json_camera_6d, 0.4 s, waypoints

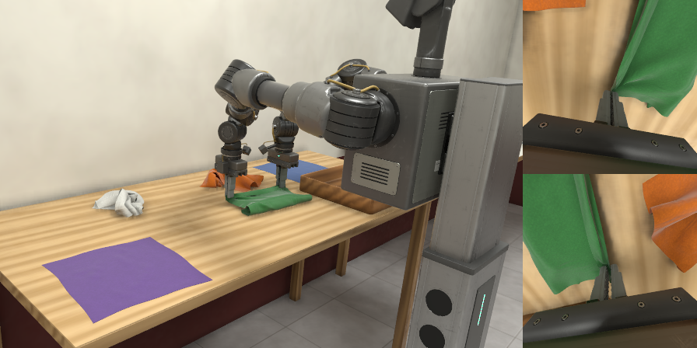R 69 35 1714, -7 96 29, -68 -25 69, 7. L -104 64 1567, -7 96 28, 68 25 -69, 2. Base. Camera 1346, 7 -96 -28
{"right": {"position": [0.069, 0.035, 1.714], "rotation": [-0.729, 0.148, -0.668, -0.681, -0.253, 0.687], "gripper": 0.007}, "left": {"position": [-0.104, 0.064, 1.567], "rotation": [0.730, -0.146, 0.668, 0.681, 0.251, -0.688], "gripper": 0.002}, "base": [0.000, 0.000, 0.000]}

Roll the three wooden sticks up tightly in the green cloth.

{"right": {"position": [0.069, 0.036, 1.714], "rotation": [-0.730, 0.147, -0.667, -0.679, -0.260, 0.686], "gripper": 0.007}, "left": {"position": [-0.105, 0.066, 1.567], "rotation": [0.731, -0.149, 0.666, 0.679, 0.254, -0.689], "gripper": 0.001}, "base": [0.000, 0.000, 0.001]}
